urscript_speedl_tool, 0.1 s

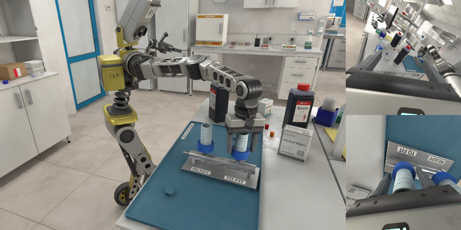R 224 417 656, 0 100 0, -100 0 -7, 68. L 8 207 1515, 69 7 -72, -66 -35 -67, 110. Camera 532, 0 41 91, 100 1 0

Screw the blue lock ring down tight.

speedl(in_tool([0.004, -0.001, 0.001, -0.01, 0.00, -2.07]), a=5) # right
rq_move(97) # right
speedl(in_tool([0.000, 0.000, 0.000, 0.00, 0.00, 0.00]), a=5) # left
rq_move(0) # left
